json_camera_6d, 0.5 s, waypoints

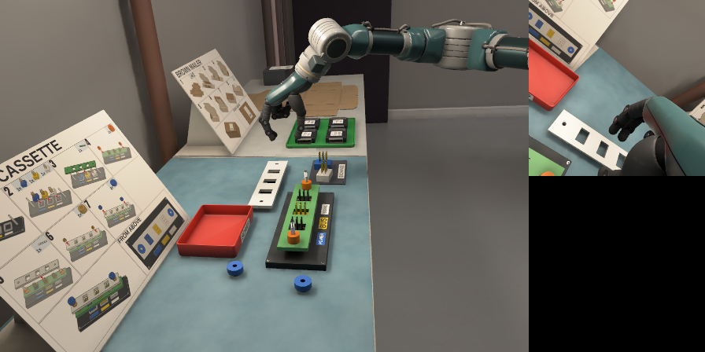R 46 -97 958, 9 90 43, -98 0 21, 41, tips 15 18 125, 24 74 126, 6 73 126, -10 40 66, -21 39 60. Base. Camera 1325, -9 -90 -42
{"arm": {"position": [0.046, -0.097, 0.958], "rotation": [-0.192, 0.442, -0.876, -0.977, -0.002, 0.213], "gripper": 0.041, "thumb": [0.015, 0.018, 0.125], "index": [0.024, 0.074, 0.126], "middle": [0.006, 0.073, 0.126], "ring": [-0.010, 0.040, 0.066], "little": [-0.021, 0.039, 0.060]}, "base": [0.000, 0.000, 0.000]}

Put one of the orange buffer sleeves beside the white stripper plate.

{"arm": {"position": [0.091, -0.017, 0.943], "rotation": [-0.196, 0.432, -0.880, -0.976, 0.003, 0.219], "gripper": 0.034, "thumb": [0.015, 0.023, 0.124], "index": [0.024, 0.071, 0.126], "middle": [0.006, 0.070, 0.125], "ring": [-0.010, 0.040, 0.066], "little": [-0.021, 0.039, 0.059]}, "base": [0.000, 0.000, 0.000]}
